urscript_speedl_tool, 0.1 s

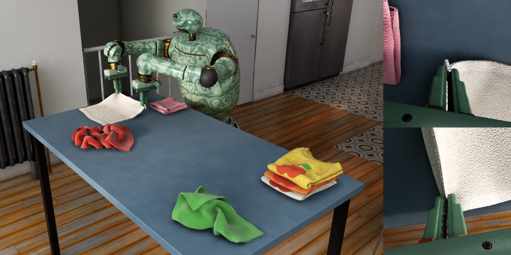R -374 694 2067, 8 99 -9, -75 0 -67, 5. L -224 691 1886, -10 99 11, -79 -1 -61, 4. Base. Camera 1553, 0 40 92, 100 0 0

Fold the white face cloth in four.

speedl(in_tool([0.014, -0.124, -0.040, 0.01, 0.02, 0.01]), a=5) # right
rq_move(248) # right
speedl(in_tool([-0.004, -0.122, -0.049, 0.00, 0.00, 0.00]), a=5) # left
rq_move(249) # left
set_base([0.000, 0.000, 0.00])
